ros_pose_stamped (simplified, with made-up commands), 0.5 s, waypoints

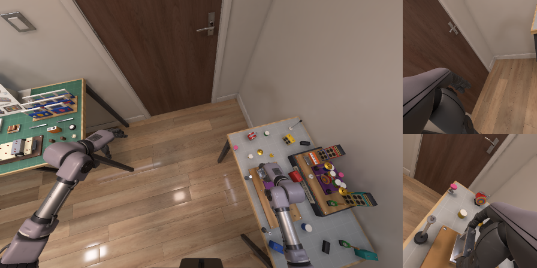R 320 -334 861, 1 0 -100, 99 12 1, 27, tips 15 16 124, 23 72 126, 5 45 63, -12 43 56, -28 40 52. L 420 392 1031, 0 0 -100, -93 37 0, 96, tips 15 12 123, 26 -105 124, 5 -106 125, -16 -106 122, -40 -102 103. Base. Head 0 69. Camera 216 0 1707, 36 0 -93, 0 -100 0
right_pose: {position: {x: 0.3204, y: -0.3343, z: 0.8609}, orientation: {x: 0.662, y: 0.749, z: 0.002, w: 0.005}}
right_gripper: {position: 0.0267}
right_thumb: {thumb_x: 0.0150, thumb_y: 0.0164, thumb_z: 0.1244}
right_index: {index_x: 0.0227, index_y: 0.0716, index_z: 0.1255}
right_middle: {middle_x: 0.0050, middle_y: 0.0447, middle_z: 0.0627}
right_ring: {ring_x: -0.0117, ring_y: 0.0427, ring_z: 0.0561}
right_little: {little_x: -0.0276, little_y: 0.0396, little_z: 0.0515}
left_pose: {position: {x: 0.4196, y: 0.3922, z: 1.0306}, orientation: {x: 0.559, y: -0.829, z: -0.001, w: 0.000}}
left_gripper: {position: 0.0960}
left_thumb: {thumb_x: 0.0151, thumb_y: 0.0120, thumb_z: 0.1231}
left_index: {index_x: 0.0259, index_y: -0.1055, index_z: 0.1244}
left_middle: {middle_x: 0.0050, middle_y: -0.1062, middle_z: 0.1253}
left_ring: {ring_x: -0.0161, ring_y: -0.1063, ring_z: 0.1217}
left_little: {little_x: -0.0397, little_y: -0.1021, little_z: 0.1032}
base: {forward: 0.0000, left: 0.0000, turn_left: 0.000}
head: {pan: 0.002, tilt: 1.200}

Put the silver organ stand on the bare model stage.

right_pose: {position: {x: 0.3191, y: -0.3345, z: 0.8515}, orientation: {x: 0.667, y: 0.745, z: 0.000, w: 0.008}}
right_gripper: {position: 0.0113}
right_thumb: {thumb_x: 0.0165, thumb_y: 0.0302, thumb_z: 0.1224}
right_index: {index_x: 0.0217, index_y: 0.0579, index_z: 0.1224}
right_middle: {middle_x: 0.0050, middle_y: 0.0447, middle_z: 0.0626}
right_ring: {ring_x: -0.0116, ring_y: 0.0427, ring_z: 0.0560}
right_little: {little_x: -0.0272, little_y: 0.0388, little_z: 0.0522}
left_pose: {position: {x: 0.4194, y: 0.3924, z: 1.0307}, orientation: {x: 0.559, y: -0.829, z: -0.001, w: 0.000}}
left_thumb: {thumb_x: 0.0150, thumb_y: 0.0119, thumb_z: 0.1231}
left_index: {index_x: 0.0259, index_y: -0.1054, index_z: 0.1244}
